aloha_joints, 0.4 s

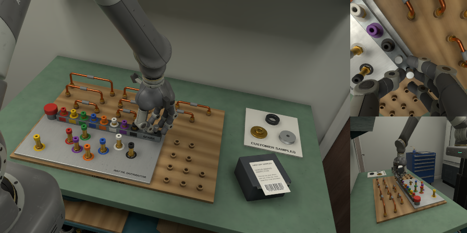R joints -10 48 -28 108 32 32 -18, 588 -132 83, 9 -6 -99, 81 -57 11, 14, tips 0 -17 176, 30 4 177, 0 20 178, -30 9 177. Torso joints 927. Base. Camera -120 -318 758, 75 13 -65, 26 -96 9
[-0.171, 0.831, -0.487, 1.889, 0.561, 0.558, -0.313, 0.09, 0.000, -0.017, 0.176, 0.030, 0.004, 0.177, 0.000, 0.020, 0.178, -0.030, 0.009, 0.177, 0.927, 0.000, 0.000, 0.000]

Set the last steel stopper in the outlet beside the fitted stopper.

[-0.162, 0.833, -0.464, 1.911, 0.599, 0.495, -0.318, 0.00, 0.000, -0.014, 0.174, 0.030, 0.004, 0.177, 0.000, 0.017, 0.177, -0.030, 0.009, 0.177, 0.927, 0.000, 0.000, 0.000]
